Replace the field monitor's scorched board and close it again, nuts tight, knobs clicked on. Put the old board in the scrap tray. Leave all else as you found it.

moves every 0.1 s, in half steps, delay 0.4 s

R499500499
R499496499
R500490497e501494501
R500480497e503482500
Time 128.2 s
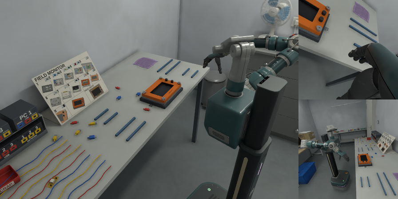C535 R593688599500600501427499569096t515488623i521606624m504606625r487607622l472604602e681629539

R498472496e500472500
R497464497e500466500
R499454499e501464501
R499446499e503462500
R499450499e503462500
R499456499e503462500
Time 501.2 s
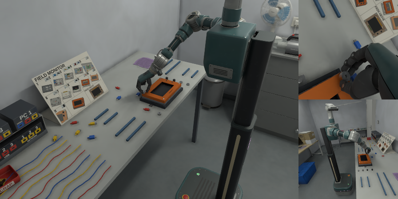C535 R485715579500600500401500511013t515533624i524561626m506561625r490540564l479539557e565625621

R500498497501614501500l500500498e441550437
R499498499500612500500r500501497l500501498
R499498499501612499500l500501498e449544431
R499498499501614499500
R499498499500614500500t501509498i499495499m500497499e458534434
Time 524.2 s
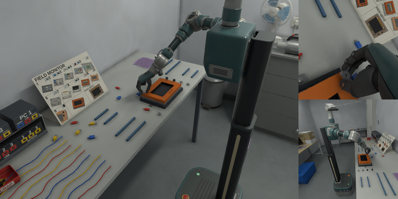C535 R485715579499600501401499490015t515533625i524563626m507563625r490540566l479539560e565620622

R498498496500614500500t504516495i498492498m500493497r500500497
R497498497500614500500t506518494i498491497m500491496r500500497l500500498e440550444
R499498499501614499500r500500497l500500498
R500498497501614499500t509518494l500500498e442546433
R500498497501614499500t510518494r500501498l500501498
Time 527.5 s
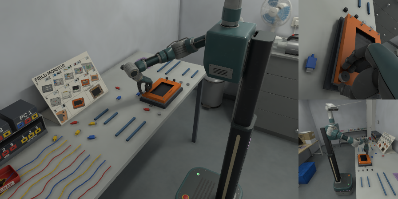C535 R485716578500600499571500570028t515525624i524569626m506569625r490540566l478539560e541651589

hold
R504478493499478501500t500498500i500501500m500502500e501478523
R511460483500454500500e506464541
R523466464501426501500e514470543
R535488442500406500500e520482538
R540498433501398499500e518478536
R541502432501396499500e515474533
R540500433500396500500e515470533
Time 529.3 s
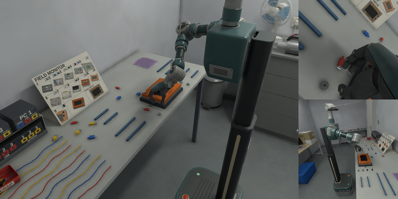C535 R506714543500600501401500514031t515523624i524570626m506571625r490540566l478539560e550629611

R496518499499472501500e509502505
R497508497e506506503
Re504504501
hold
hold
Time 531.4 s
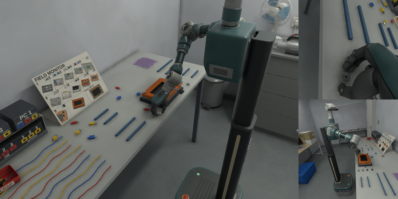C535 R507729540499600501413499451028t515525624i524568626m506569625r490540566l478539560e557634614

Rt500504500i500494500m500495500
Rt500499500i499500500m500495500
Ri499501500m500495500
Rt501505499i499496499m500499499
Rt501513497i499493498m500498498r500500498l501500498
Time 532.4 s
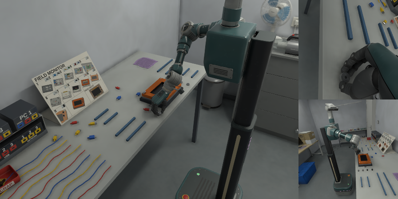C535 R507729540499600501413499451014t514530624i524559626m507560625r490540564l479539558e557634614

Rt502513496r500500497l500500498
R500494497i498492497l500500498
R500486497t501513496r500501497l500501498
R501482499m500494498l500501498
R501484499t501514496l500501498
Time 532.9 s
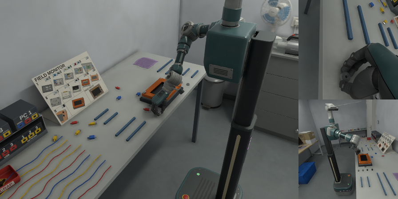C535 R507729540499600501413499451013t515531624i525559625m506560625r490540560l479540555e557634614

R501490499i498491497r499501499
R500496497m500494497l500501499
Rt502515495r500501499
Rr500501499
Rt501516495r500501499
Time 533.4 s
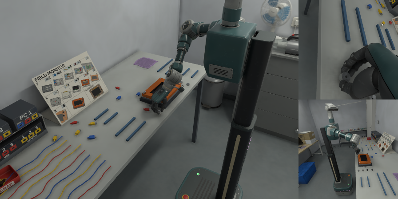C535 R507726541499600501413499451012t515531624i524559625m506560625r490541557l478541552e557631615

Ri498490496m500493497e521520506
Re543542510
R500500497e551552509
R500498497e553552505
Re554554501
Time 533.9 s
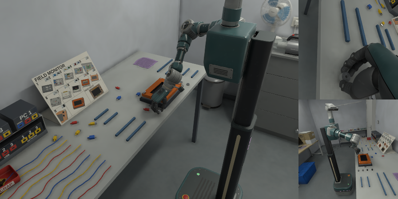C535 R507726540499600501413500451012t515532624i524559625m506559625r490543556l478542551e558633615

Re554554495
R500500497e552554491
Re552554485
R500500497e552554483
Re550552478
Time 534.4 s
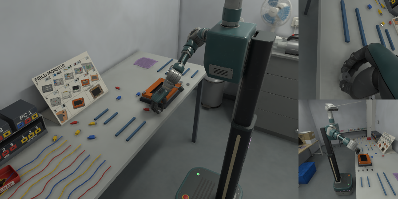C535 R508726540500600501413500450012t514532624i524559625m506559625r490543556l478542551e571647616

hold
hold
R497498497500500503500e506506497
hold
hold
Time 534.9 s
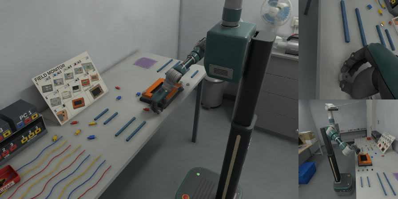C535 R508726541500600501413500450012t514532624i524559625m506559625r490543556l478542551e583659612

R503484497501466499500
R503470497501432499500
R497464503500420500500
R499468501500424500500
R499470501500426500500e442434506
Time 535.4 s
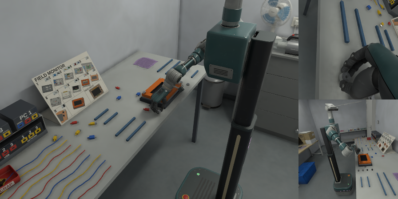C535 R508724540499600501422500437012t514532624i524559625m506559625r490543556l478542551e582657613

R501472501500424500500e456466494
R503472500499418499500
R506470505501412499500
R508464515501406499500
R511466527500400500500
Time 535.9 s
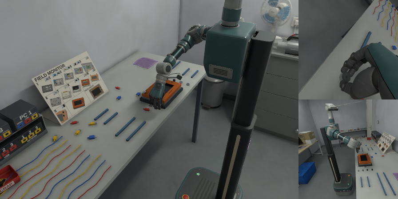C535 R507716541498600500481500402012t514532624i524559625m506559625r490543556l478542551e565638617

R514480535500398500500e448484471
R518494542501398499500e449484469
R519500545503398497500e452484469
R517500546503398500500e458484472
R517500546503398500500e462478476
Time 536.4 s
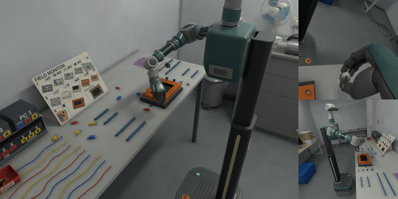C535 R510709546498600498557500418012t514532624i524559625m506559625r490543556l478542551e553635611

R516504539503404500500e468480478
R511514527503414500500e471490476
R506520514503434500500
R503514506503464500500
R501508501503486500500
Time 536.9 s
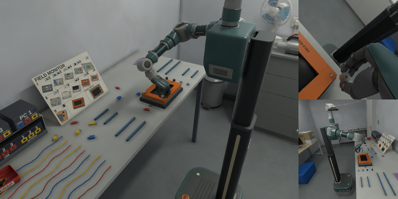C535 R514709558500600498600500501012t514532624i524559625m506559625r490543556l478542551e544630605

hold
R501500499
hold
hold
R501502499i498489496
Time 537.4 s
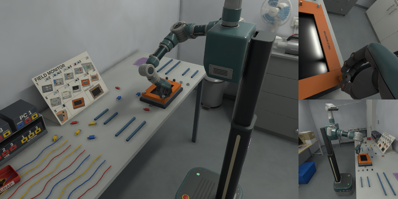C535 R515712560500600499597500526012t514532624i524559625m506559625r490543556l478542551e541630602

R503504500t501516495
R503506500
R501506499
R500506497
R500506497
R500508497
R500510497
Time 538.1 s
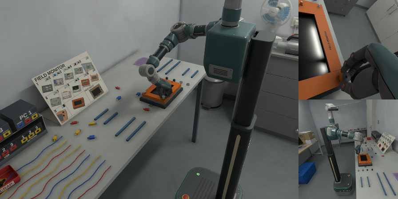C535 R515713560500600499597500525012t514532624i524558625m506559625r490543556l478542551e541630602

hold
hold
hold
R500500497
R501496499
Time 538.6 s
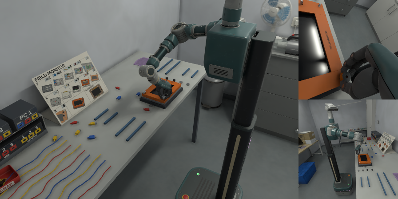C535 R515714560500600499597500525012t514532624i524558625m506559625r490543556l478542551e541631602

hold
hold
R501502499
R501504499t503516495i497489496
R501506499
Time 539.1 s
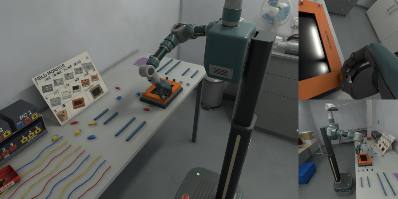C535 R515714561500600499597500525012t514532624i524558625m506560625r490543556l478542551e541631602

R501508499
R501508499
hold
hold
R501500499
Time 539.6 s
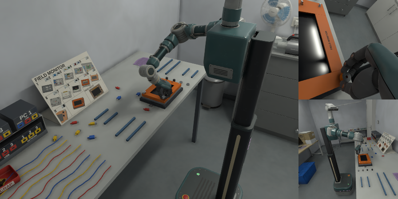C535 R515714561500600499597500525012t514532624i523558625m506559625r490543556l478542551e541631602

R500496497
R500496494
R498498493
R500502494i498488496m501494498
R501504496
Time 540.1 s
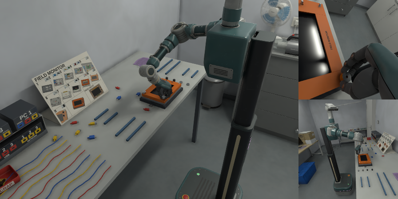C535 R515714561500600499597500525012t514531624i523558625m506559625r490543556l478542551e541631602

R503506497
R501506499
R500504497
hold
hold
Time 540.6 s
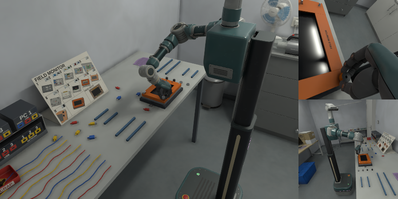C535 R515714560500600499597500525012t514531624i524558626m507560625r490543556l478542551e541631602

R501500499499546501500e518506516
R504500498500592503500
R503500500500612500500
R503500500500612500500e565514547
R503500497500612500500t504518495m499494498
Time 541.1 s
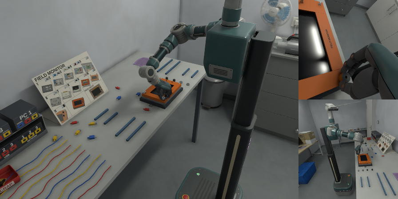C535 R515715560500600499597500523013t515531624i524558625m507560625r490543556l478542551e542632603

R503500497500614500500e581506551
R503500497499614501500
R501502499501614501500
R501502499501614501500e592494539
R501500499499610501500
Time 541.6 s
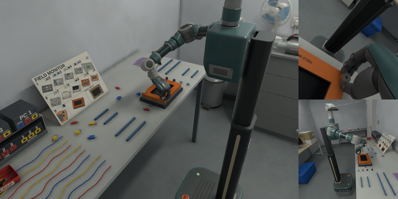C535 R515715560500600499564500423012t513530624i524557625m506559625r490543556l478542551e560635615

R501502499499598501500
R501502499500584500500
R503500497500574500500e550506508
R503500497500572500500e564538496
R501502496501574501500e574566485
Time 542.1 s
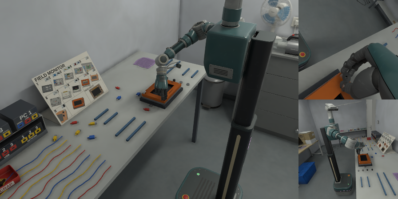C535 R515715560499600500479500402012t513531624i524557625m506560625r490543556l478542551e581634625

R503502497501578501500t505518494m500493497
R503500497501584501500
R500502497501590501500
R500500497500598500500
R500500497500606500500
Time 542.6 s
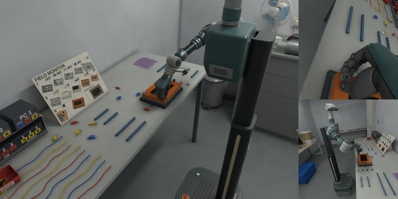C535 R515715561500600500417500444012t514531624i524557625m506560625r490543556l478542551e596644623

R500500497501612501500e486592424
R500500497503616500500
R499500499501616499500
R501500499501614499500e448576397
R501500499503596500500t502509498i499494498m500497499
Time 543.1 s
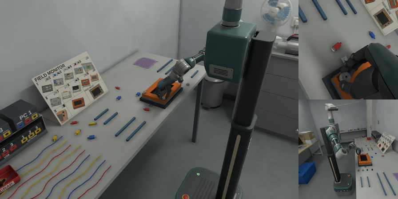C535 R515716561500600500405500530012t515531624i524558625m506560625r490543556l478542551e601666609

R501500499503568500500t499500500i500499500m500500501
R497496494501544501500t500499500i500501500m500501500e493540420
R498498496500536500500t501499500i500502500m500502500e522556370
R501498499500536500500t501499500i500503500m500502500e526550355
R504500498501538499500t501498499i500503500m500502499e512532369
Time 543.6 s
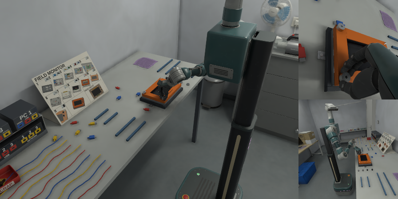C535 R515716561500600500463500593014t514530625i524558626m506560625r490543556l478542551e591683586

Rt500496500i499508500m500505500r500499504l501498502e508516406
R504500498503470500500t500498500i500506500m500504500l501497503
R506500497503418500500t501500500i500504500r500497504l500498505e567492560
R507500498501392499500r500499505
R503498497500386500500l500500503
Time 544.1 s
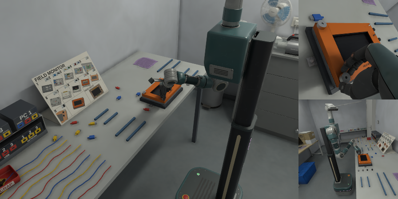C535 R515716561501600499491501600022t515526624i524563626m506564625r490542557l478541551e594693555

R500498497500386500500t500501500r500500504
R500500494500386500500l501500502
R501500496499386501500r500500502
R501498499499386501500l501500502
R501498499499388501500
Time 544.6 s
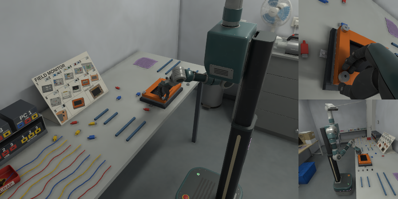C535 R516716561501600501423500564025t515526624i524567626m506567625r490540563l478539557e611686579

R500498497499392499500l500500501
R499498499499396499500
R497498500497400500500
R499498499497398500500e436466528
R498496496499394499500
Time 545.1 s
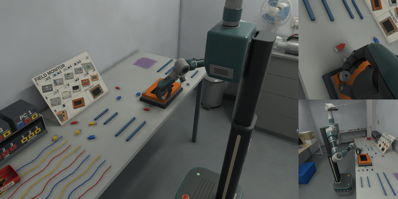C535 R515716561500600502409501459025t515527624i524567626m506567625r490540566l479539559e609665609

R500496494499390499500
R498498496499388499500
R500498497500388500500
R500496497500386500500
R501496496501386499500e397480473
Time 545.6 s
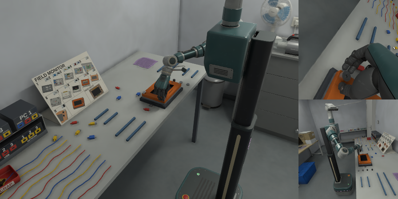C535 R515715561499600501470501405025t515527624i524567626m506567625r490540566l479539560e591657615

R500498494501386499500
R500498497501386499500
R500498497501386499500i500499500m500499500e411458472
R500498497503386500500t500505500i500494500m500495500e407432479
R501498499504386498500m500495500e413420479
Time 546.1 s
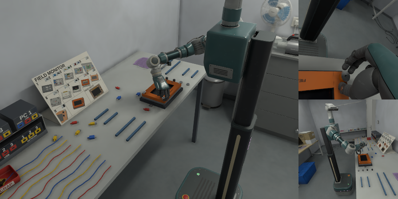C535 R514715560498600499573501432025t515527624i524567626m506567625r490540566l479539560e566654609

R503498500504416498500t500505500i500496500m500494500e438438481
R500498500501460499500t500504500i500500499m500494500
Rt500501499i499497499m500499499
Rt500507498i499493498m500497498r500500499l500500499
Rt501513496i499491498m499494497r500500497l501500497
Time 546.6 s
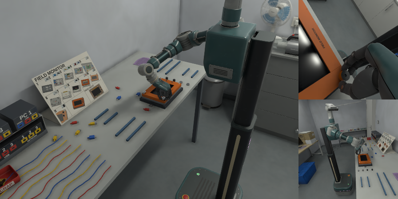C535 R515715559499600499598501521016t515531625i524563626m506562626r490540566l479539560e545639602

R501498499500530500500t502518494i498490497m499492496
R501498501500574500500i498490497r500500497l501501497e531510523
R501500501500602500500m500492497r500500497
R503498500500612500500r500500497l500500498
R503498500500614500500r500500497l500500498e572514546
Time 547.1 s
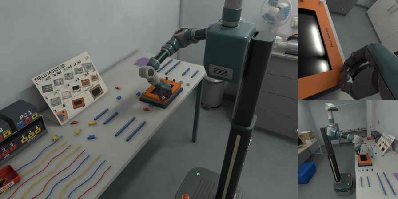C535 R515715560500600499598500518013t514533624i524561626m506560625r490540564l479539557e545639603

R504500501500614500500
R503500500500614500500t504517494m500492496r500501497l500501498
R504498498500614500500e596504543
R504498498499614501500
R504500498499614501500t505517495r499501498l500501499
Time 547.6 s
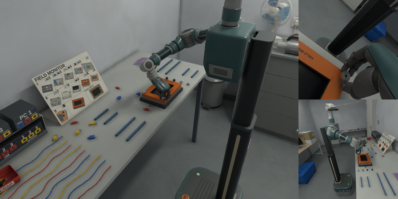C535 R514715560499600499570500429013t513533624i524561625m506560625r490540559l479540554e561643613

R504498498499608501500e587490527
R506500497500600500500
R505500494500592500500r500502499l500501499e574516503
R505498494499590501500e583552481
R505498491499590501500e586578460
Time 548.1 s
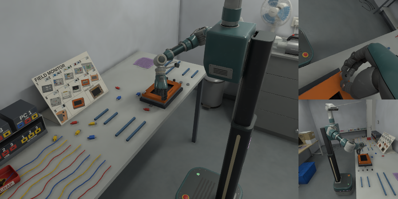C535 R515715561499600500476500403013t514533624i524562626m506560625r490542556l478541552e585643622

R504500493501594501500e573584448
R504500493501596501500e556582440
R501498493501602501500e539582432
R501498493500608500500
R501498493500612503500
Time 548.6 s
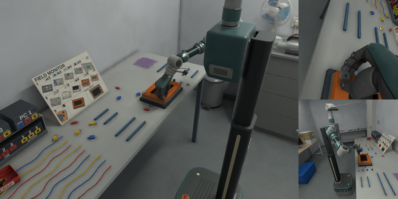C535 R515716562500600500417500445013t515533624i524562626m506560625r490543556l478542551e605656617

R500498494501614501500e480590389
R498498493501614501500
R498498493501614501500e446570376
R500498494500610500500t502510497i499493498m500495498
R500498494500596500500t500502500i500499500m500499500
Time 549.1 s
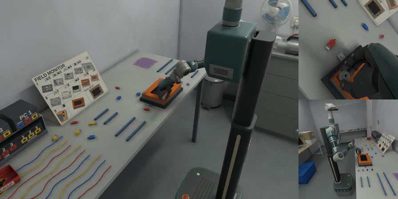C535 R516716562500600500407500536013t515533624i524562626m506560625r490543556l478542551e608678594

R498496496500582500500t500499500i500501500m500501500e458528381
R500498494501548499500t501499500i500502500m500501500e486522383
R501498496501478499500t501499500i500503500m500502500
R501498499503418500500t501498500i500503500m500502499
R504498501501392501500t500496500i500504500m500503499r500498502l500498502
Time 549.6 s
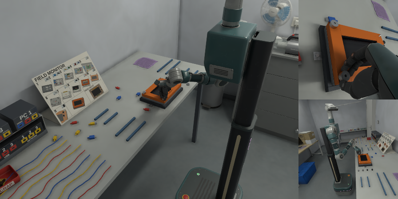C535 R516716561500600499474501597015t514531625i524562626m507561625r490543556l478542551e596691563

R504500498500386500500i500502500r500499504l500499502
R501498496500386500500r500498507l501498505e554442633
R498498496500386500500l501499503
R500498497499386501500r500500504l501498504
R500498497499388501500r500500502
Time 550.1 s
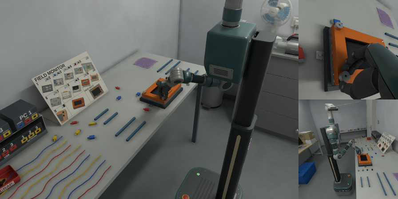C535 R516716561501600501435500576023t515528625i524567626m507565625r490542557l478541552e609688575

R500498497497390500500r500500502l501499503
R500498497497392500500
R499498499499398501500r500500502
R499498499499400501500r500499501l500501501e434434553
R498498496499398499500e417438543
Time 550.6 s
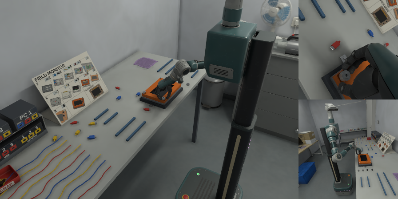C535 R516716561500600502404501473025t515527624i524567626m507566625r490541564l479539558e611667607

R497498500499394499500
R497498497499390499500
R498498493499388499500
R498496493500386500500
R500496494500384500500e397492470
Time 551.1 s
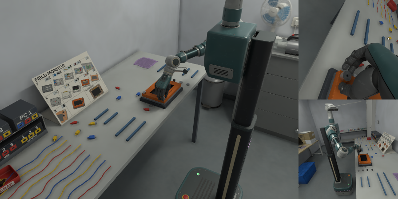C535 R515715562499600501464501407025t515527624i524567626m507566625r490540566l479539559e593651619

R500498494501384499500
R498498496501386499500
R500498494501386499500
R501498496501386499500t500502500i500496500m500499501e421478462
R501498496503386500500t500506500i500493499m500496500e420456466
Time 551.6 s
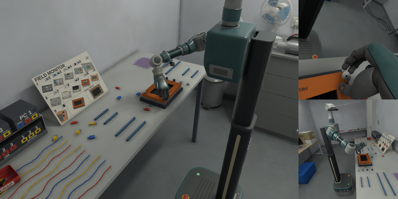C535 R515715561498600499553500415025t515527624i524567626m507567625r490540566l479539559e568650612

R500498497503390500500i500493500m500495500e421434473
R500498497501424499500t500502500i499494500m500494500
R500498497501468499500t500499500i499500500m500495500
Rm500494500
R500500497t500508498i499494498m499498499
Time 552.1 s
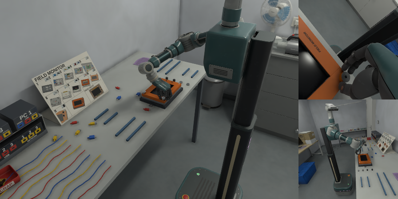C535 R515715560499600498600501502018t515530625i524562625m507564625r490540566l479539560e547641603

R500500497500502500500t501513497i499491498m499496498r500500497l500500497
R500500497500536500500t501515496i499491498m499495497
R501500499500582500500r500500497l501500497e533514523
R501500501500608500500i499491497r500500497l501501498
R503500500500612500500t503514496m500494497l501501498
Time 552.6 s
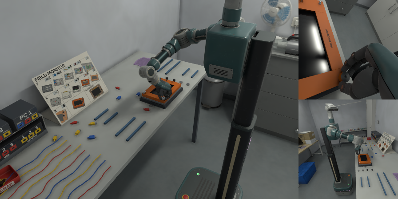C535 R515715560500600499597501525015t515530625i524560626m506560626r490540566l479539559e545639602

R503500500500612500500t504516495i498490497r500500497l500500498e574514544
R503500500500612500500t505518494m500492496l500500498
R503500500500614500500t505519494i498490496r500501497l500500498
R504500501499614501500i498489496l500501498e598504542
R504500501500614503500r500501498l500501498
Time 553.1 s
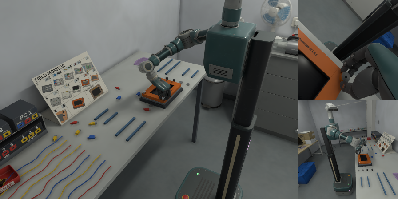C535 R515715560499600499581500441013t513531625i524559626m506560625r490540560l479540555e559644611

R503500500501612501500
R504500498500606500500e584490524
R504500498499600501500t506518494r499501499l500501499
R506500497500594503500e581524499
R505500494500590503500e587562474
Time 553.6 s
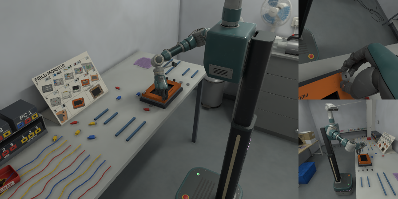C535 R515715561499600500501500400013t513532624i525559626m506560625r490541557l478541552e583644621

R505500494500590500500i497487495r500502499e585584453
R504500496500594500500e569584441
R503500494501598501500
R503500494501604501500
R503498494501608501500
